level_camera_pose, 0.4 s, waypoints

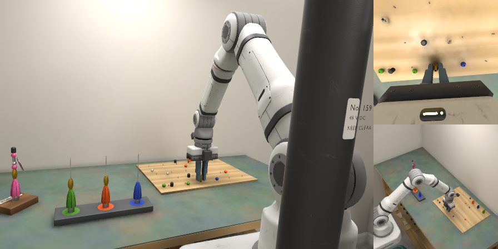R 74 347 956, 1 100 -1, 90 0 43, 13. Base. Camera 376, 1 15 99, 100 -6 0
R518587489501600499590500543013 B500500500

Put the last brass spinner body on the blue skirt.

R512572482501600500590500543000
